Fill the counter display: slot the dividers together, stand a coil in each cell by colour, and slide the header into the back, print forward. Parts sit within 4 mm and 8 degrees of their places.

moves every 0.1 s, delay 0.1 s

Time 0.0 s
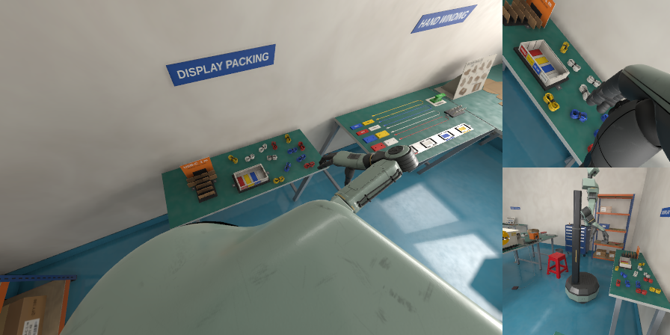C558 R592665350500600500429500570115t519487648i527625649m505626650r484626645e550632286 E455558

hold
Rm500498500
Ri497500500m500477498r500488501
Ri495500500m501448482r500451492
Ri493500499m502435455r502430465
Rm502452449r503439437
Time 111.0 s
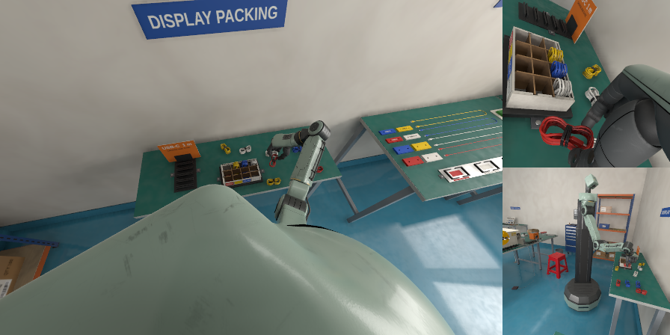C559 R526675379486599508407484532015t520533648i520581650m508552578r486550570e530647292 E556559

R460478483525489504500
R454481483527490503500m500501499r500501499
R449484481528492502500
R446487480530493500500
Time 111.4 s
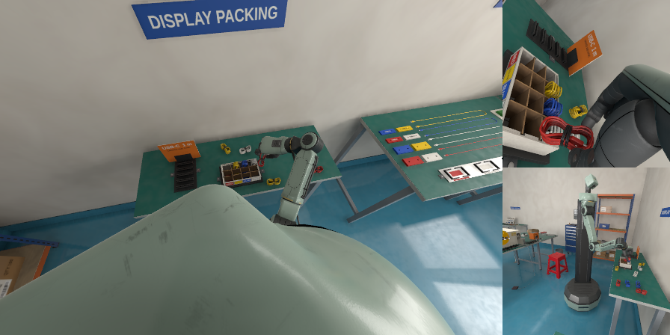C559 R507665373479588543404473509015t520533648i520581650m508554577r486551568e520657274 E556559

R446492481530495498500
R448497483530497498500
R452502484530498497500
R457506485530500495500
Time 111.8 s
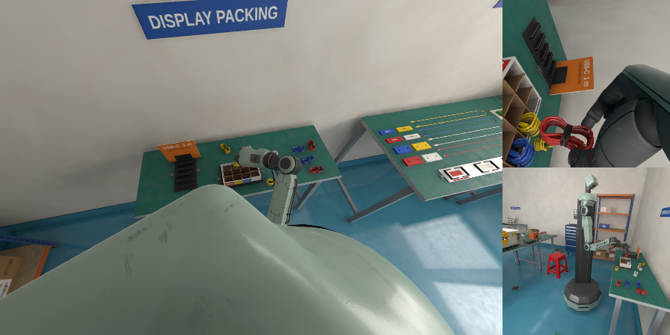C559 R484661367478561576403476491016t520533648i520581650m508554576r486552568e510662249 E556559

R462510486529501495500
R470513488526501495500
R479516491522502496500
R486519493518502497500
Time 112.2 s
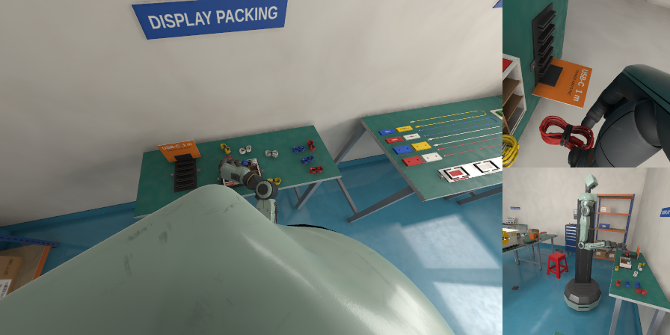C559 R469664362483528594402490485016t520533648i520581650m508554576r486552568e509661228 E556559

R492521495513502498500
R496518498507501498500
R499510499503500499500
hold
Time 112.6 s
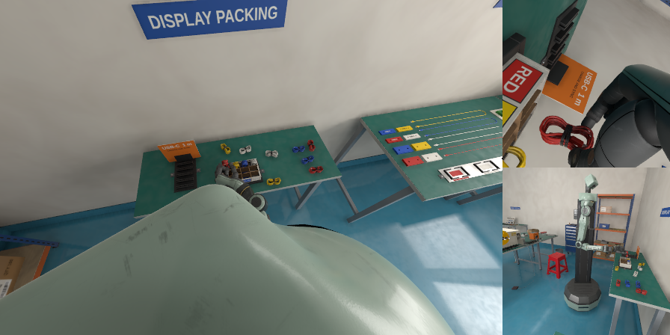C559 R466671361486513598401495486016t520533648i520581650m508554576r486552568e510660224 E556559

hold
hold
R498506506499501502500
R496511510499502503500
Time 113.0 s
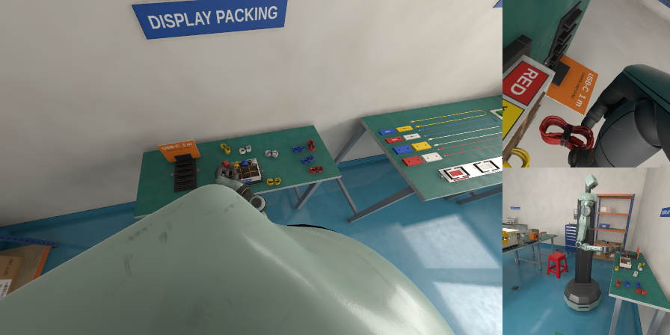C559 R466672361486512598401495487016t520533648i520581650m508554576r486552568e510661225 E556559

R497510507500502502500
R499507501500501501500
R501503495
R502501492
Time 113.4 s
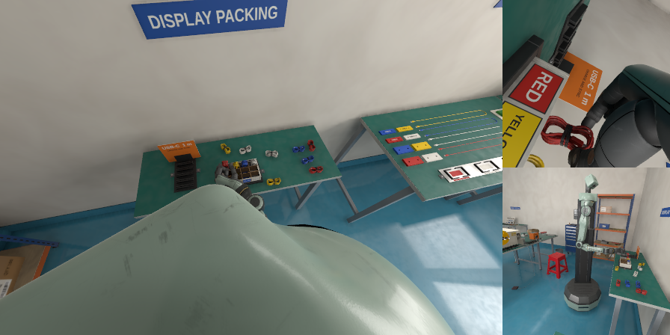C559 R465676363488513598401492489016t520533648i520581650m508554576r486552568e510661225 E556559

R501503497496500499500t502508499
R499507504492500498500
R497512510487500497500
R497517513484500497500
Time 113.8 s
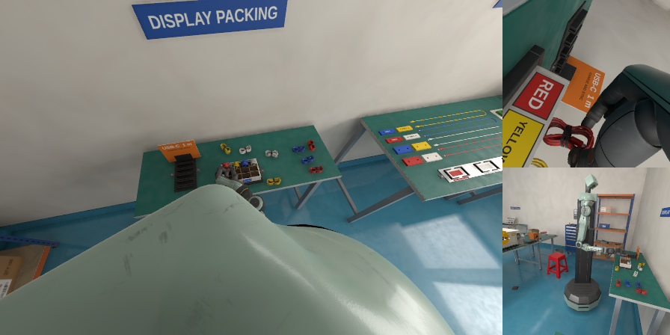C559 R465679363488521597401493489016t520533649i520581650m508554576r486552568e510661228 E556559

R499516509488500498500
R500513502
R500507499
hold
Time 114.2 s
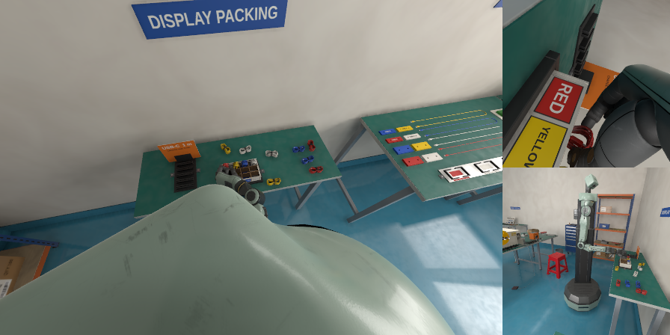C559 R465686365489535593401494490016t521533649i520581650m508554576r486552568e510662231 E556559

R500500500
hold
Rt501506499i501494499
R500500500t500502500i500498500
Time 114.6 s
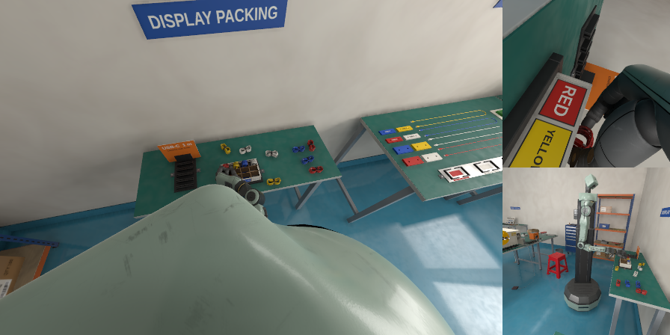C559 R464686365489535593401494490016t521533649i520581650m508554576r486552568e510662232 E556559

Rt500499500i500501500
hold
Rt500499500i500501500
Rt500499500
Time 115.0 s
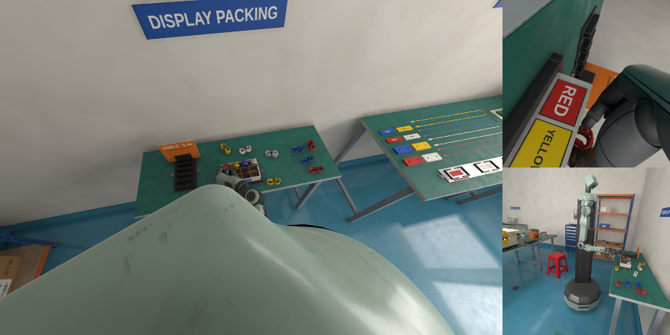C559 R464686366489534593401494490018t520531649i520583650m508554576r486552568e510662232 E556559

Ri500501500
Rt501498500
hold
Rt500499500
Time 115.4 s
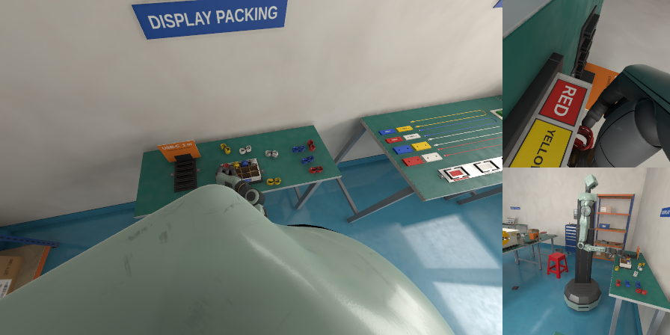C559 R464686366489534593401494490020t520530649i520583650m508554576r486552568e510662232 E556559

Ri500499500
R501498500
R502496500
R502494500t500499500m500499503r500499503
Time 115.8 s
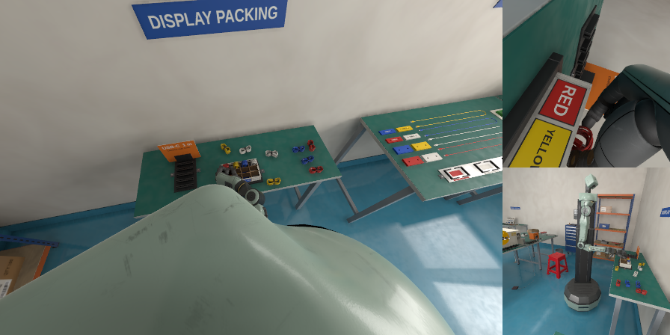C559 R465685366489534593401494490020t520530649i520583650m508554576r486552568e509662232 E556559

R502493501i500501500m500499508r500499506
R502493501m500498509r500499506
R502493501t499499500m500499508r500499507
R503488501497500499500m500500506r500499505
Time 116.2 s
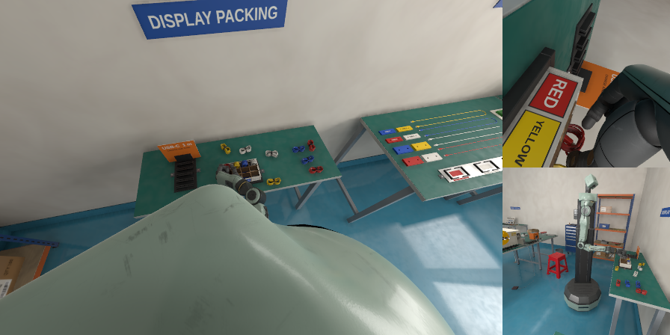C559 R466682366489535593401494490020t520529649i520584650m508552584r486550574e509662232 E556559

R506482503494501499500m500500503r500498505
R512481509490504498500m499501502
R517483515485506496500
R519484521484509495500t500498500i499502500
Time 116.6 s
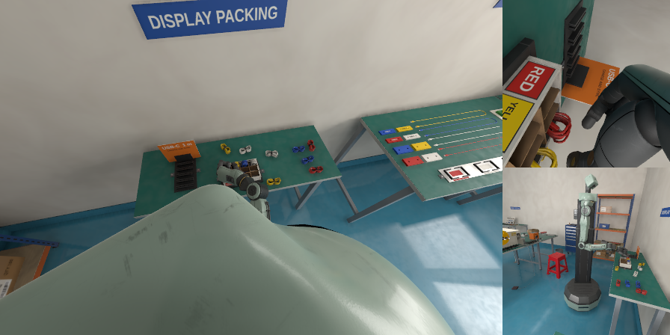C559 R470676368493546589400496494021t520528649i520584650m508552588r486548579e509662240 E556559

R519487529486516495500t500497500i499503500m500500501
R517489537488522495500
R513492539491525497500
R508497538493527500500
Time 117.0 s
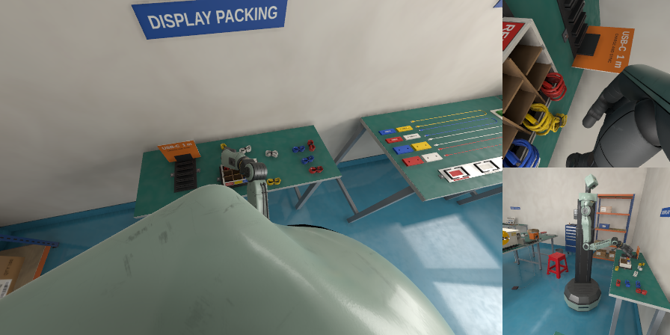C559 R479671382519562576402504521025t519526649i520587650m508552590r486548579e507661258 E556559

R505502536494528502500
R502504534495528503500
R499506530495528504500
R498508526494528504500
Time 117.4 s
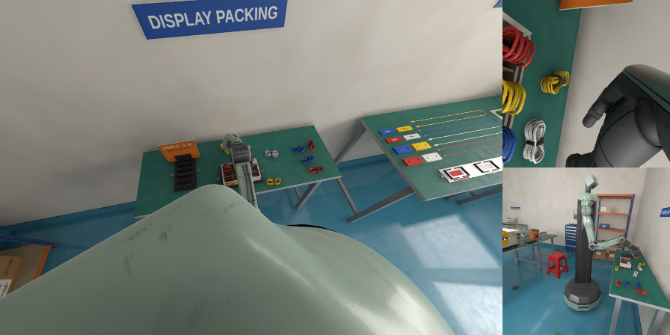C559 R483672397545570555420505560025t519525649i520587650m508552590r486548580e501657274 E556559

R497511522495529504500
R497513517497528504500
R496515509500522503500
R497517501502515502500
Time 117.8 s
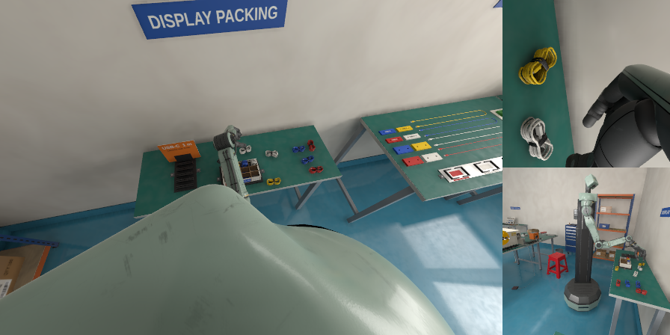C559 R483677405559576527452506588025t519525649i520587650m508552590r486548580e493651286 E556559

R498512498502507501500
R499505498501502500500
hold
hold
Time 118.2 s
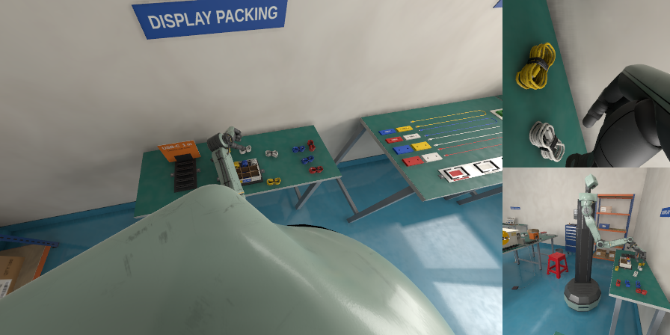C559 R482681404560576522462503592025t519525649i520587650m508552590r486548580e492651286 E556559

hold
hold
R500511500
R499522501
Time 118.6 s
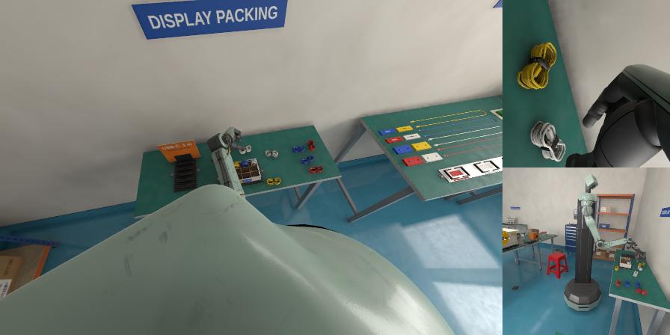C559 R482683404560576523461503592025t519525649i520587650m508552590r486548580e492652286 E556559

R499526500500499500500
R499523500
R500518500
R500513500t500503500i500498500
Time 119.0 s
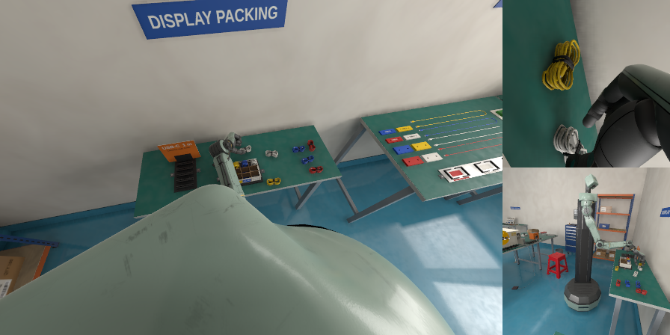C559 R482693404560576523461503592025t519525649i520587650m508552590r486548580e493652285 E556559

R500509500t500507500i500495500
R500505500
Rt500506500i501495500
Rt500505500i501495500
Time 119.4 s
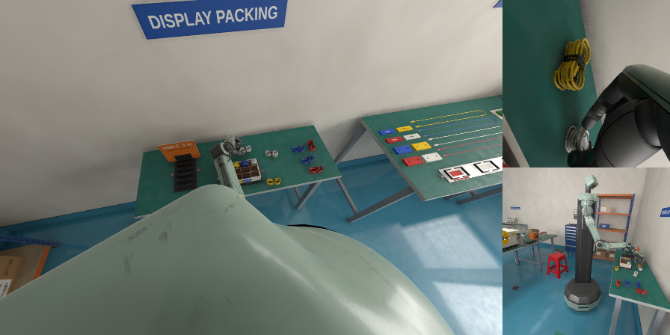C559 R482696404560576523460503592017t519532649i520583650m508552589r486548580e493652285 E556559

Rt500501500i500498500
Rt500504499i500495499m500500499r500500499
Rt501508498i501492498m500500496r500500496
hold
R500498499500501501500t501510498i501491498m500500496r500500496
